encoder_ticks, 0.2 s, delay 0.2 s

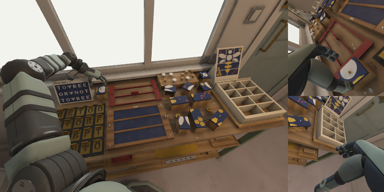R joints 153 -12 -60 123 -57 -9 -17, 429 -356 262, 0 0 -100, 100 0 0, 81, tips 13 -10 103, 18 89 104, 3 90 105, -11 90 102. L joints 127 56 -3 56 -19 -64 -87, 490 521 115, -1 1 -100, -57 82 1, 62, tips 13 -2 104, 20 -77 106, 5 -77 105, -9 -34 56. Torso joints 700. Base. Head 26 49. Camera 124 36 630, 59 29 -75, 44 -90 0
3787,1909,1360,3452,1399,1946,1853,81,13,-10,103,18,89,104,3,90,105,-11,90,102,3493,2685,2010,2690,1827,1316,1053,62,13,-2,104,20,-77,106,5,-77,105,-9,-34,56,700,0,0,2048,2341,2602

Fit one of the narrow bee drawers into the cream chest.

3787,1909,1359,3452,1398,1946,1852,81,13,-10,103,18,89,104,3,90,105,-11,90,102,3384,2697,2083,2644,1811,1327,1037,62,13,-2,104,20,-77,106,5,-77,105,-8,-34,56,700,0,0,2048,2341,2602
